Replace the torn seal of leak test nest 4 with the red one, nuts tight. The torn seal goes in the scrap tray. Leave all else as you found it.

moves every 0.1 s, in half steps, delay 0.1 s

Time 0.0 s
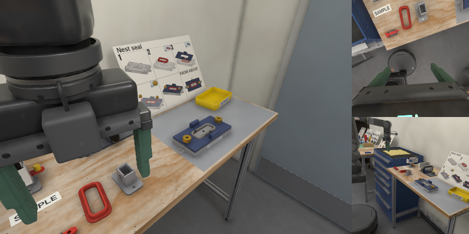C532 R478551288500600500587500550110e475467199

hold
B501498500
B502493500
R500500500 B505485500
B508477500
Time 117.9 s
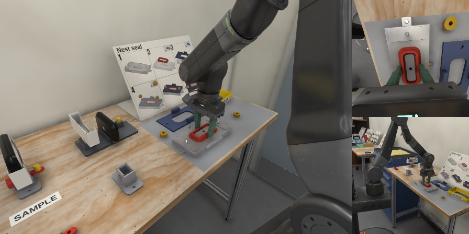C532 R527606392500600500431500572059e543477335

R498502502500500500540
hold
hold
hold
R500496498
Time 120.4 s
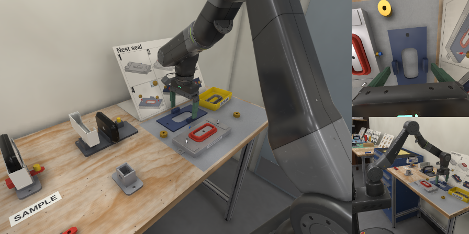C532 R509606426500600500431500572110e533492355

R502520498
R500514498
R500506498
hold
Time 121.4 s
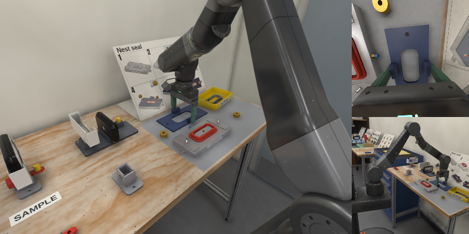C532 R510610426500600500431500572099e532494356

R500500498500500500490
R500496498500500500490
R502484498
R502464498
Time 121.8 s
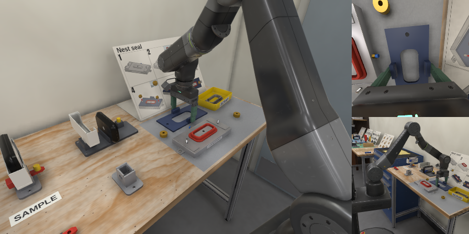C532 R510610426500600500431500572099e532494356

R506438489
R513424476
R525442450
R538474426
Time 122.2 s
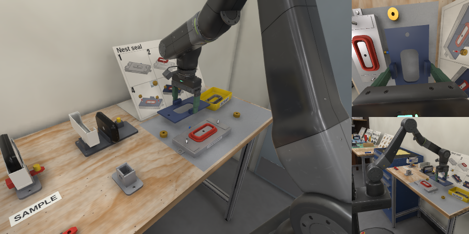C532 R512597422500600500431500572099e535488350

R544492415
R546496413
R544500413
R541506418
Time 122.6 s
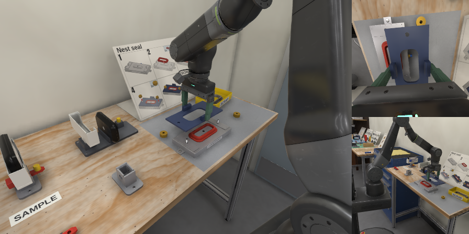C532 R520595406500600500431500572099e542478337

R531516441
R519522465
R509516483
R503504494
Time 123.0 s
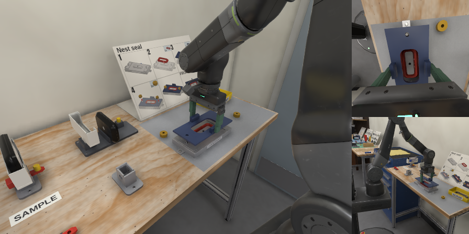C532 R527599393500600500431500572099e546475330

hold
hold
R500502498
R500506498
R500510498
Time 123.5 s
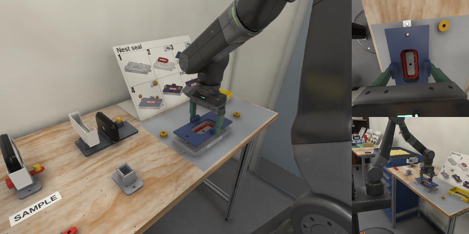C532 R527599393500600500431500572099e546475330

R500512498
R500512498
R500512498
R500512498
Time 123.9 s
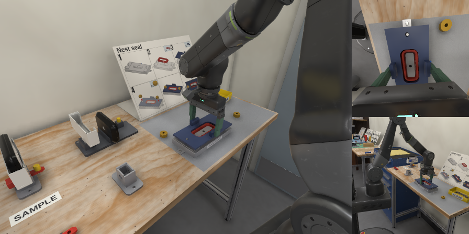C532 R527602392500600500431500572099e545476332

R500512498
R500508500
hold
hold
